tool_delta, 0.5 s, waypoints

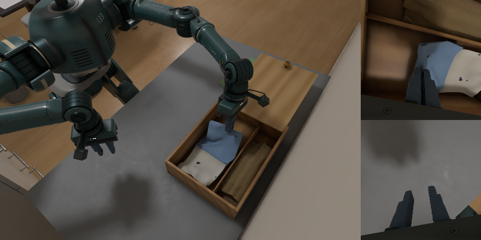R -263 622 354, 0 100 1, -98 0 -17, 26. L 122 658 447, -5 97 -23, -60 -21 -77, 3. Base. Camera 739, -5 80 59, 100 6 0

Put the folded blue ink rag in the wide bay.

R500500500500500500500 L498489508505501501503 B500500500
